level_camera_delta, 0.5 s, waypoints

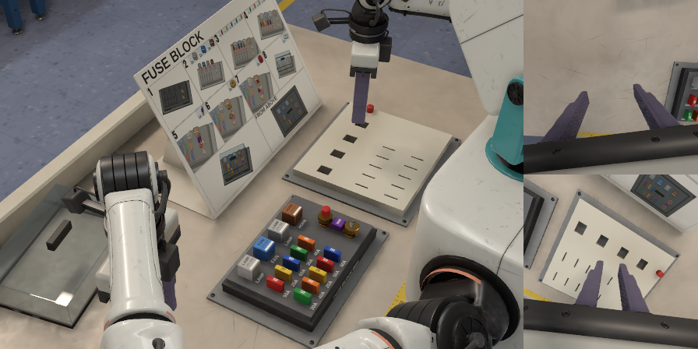R 184 863 1162, 0 100 -1, 15 1 99, 27. L -146 806 612, 0 100 0, 33 -1 94, 80. Base. Camera 953, 0 66 75, 100 0 0

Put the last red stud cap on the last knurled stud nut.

R535525610501500500500 L500500500500500500500 B500500500
